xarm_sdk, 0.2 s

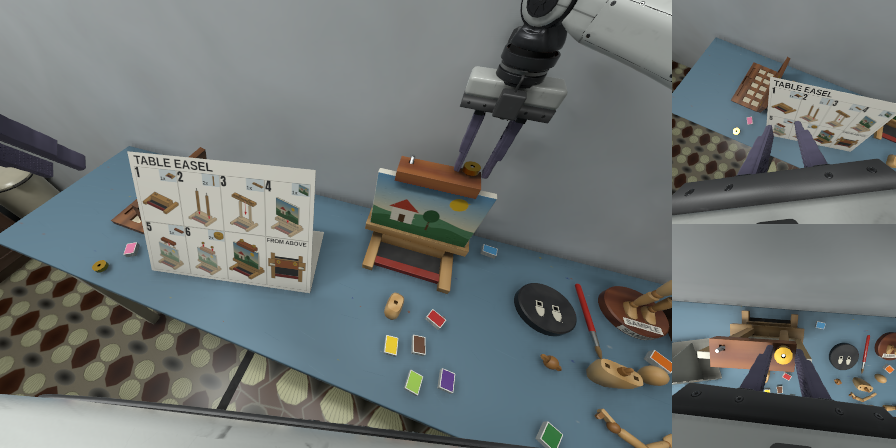R 581 -224 279, 0 0 -100, -32 -95 0, 41. L 421 452 361, 48 0 -88, 26 -96 14, 40. Base. Camera 146 7 607, 63 6 -78, 9 -100 0
right.set_servo_cartesian([581.1, -223.5, 279.3, 179.9, -0.1, -18.7])
right.set_gripper_position(274)
left.set_servo_cartesian([420.7, 451.5, 361.4, 170.9, -27.2, 19.4])
left.set_gripper_position(266)
base.move(0.0, 0.0, 0.0)

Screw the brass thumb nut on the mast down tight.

right.set_servo_cartesian([580.9, -223.7, 279.7, 179.8, -0.1, 6.3])
left.set_servo_cartesian([420.6, 451.5, 361.2, 170.9, -27.2, 19.4])
